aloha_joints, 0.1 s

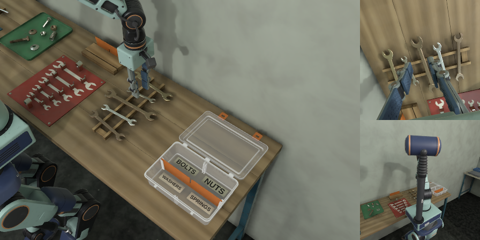R joints 18 26 -14 108 7 48 54, 433 -225 940, -1 0 -100, -100 -1 1, 36. Torso joints 347. Base. Camera -140 -866 1851, 48 40 -79, 64 -77 0
[0.308, 0.446, -0.242, 1.884, 0.131, 0.831, 0.941, 0.26, 0.347, 0.000, 0.000, 0.000]

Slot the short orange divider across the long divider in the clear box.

[0.207, 0.439, -0.227, 1.894, 0.129, 0.828, 1.056, 0.26, 0.347, 0.000, 0.000, 0.000]
